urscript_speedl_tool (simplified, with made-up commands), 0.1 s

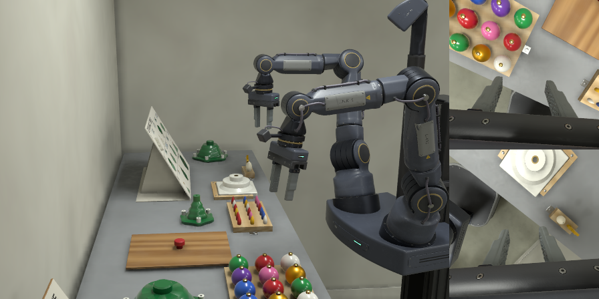R 142 435 2003, 1 100 0, -76 0 65, 42. L 145 467 1345, -15 99 -7, -45 0 89, 62. Base. Camera 1524, 0 26 97, 100 0 0

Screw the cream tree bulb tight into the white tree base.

right: speedl(in_tool([-0.051, 0.087, 0.073, -0.05, -0.01, -0.61]), a=5)
right: rq_move(157)
left: speedl(in_tool([0.111, -0.182, 0.083, 0.07, 0.16, -0.22]), a=5)
left: rq_move(112)
set_base([0.000, 0.000, 0.00])
